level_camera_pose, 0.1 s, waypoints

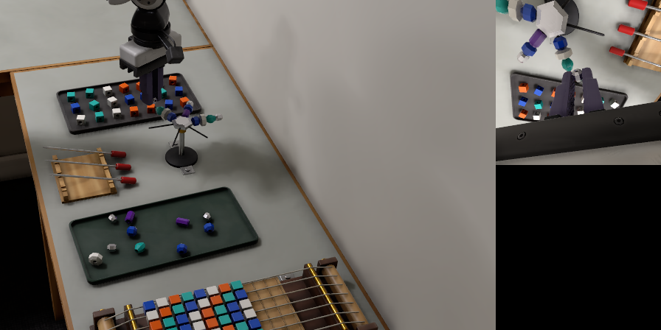R -123 809 1172, 0 100 -1, -67 -1 -75, 12. Base. Camera 930, 5 64 77, 100 -7 0
R469702543500600499433499425012 B500500500

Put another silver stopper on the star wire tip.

R468703547500600500435500424000 B500500499
